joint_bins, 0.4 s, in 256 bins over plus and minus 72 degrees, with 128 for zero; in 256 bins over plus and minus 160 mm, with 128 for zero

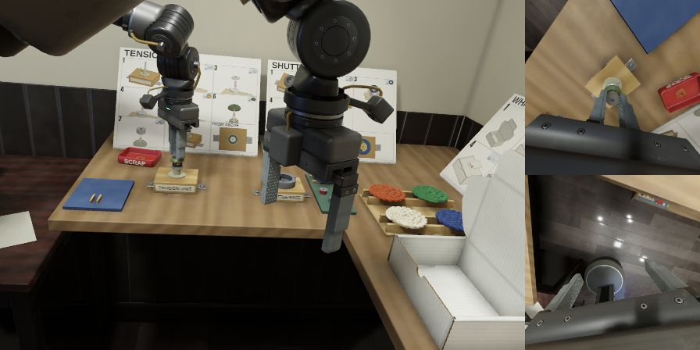R joints 132 21 -128 88 -71 39 151, 566 -238 217, 0 0 -100, 0 -100 0, 110. L joints 114 20 -131 70 -67 32 -36, 639 285 93, 0 0 -100, -10 100 0, 21. Torso joints 670. Camera 268 -554 462, 55 73 -41, 82 -56 10

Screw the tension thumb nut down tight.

128 128 128 128 128 128 128 255 128 128 129 128 127 128 36 30 128
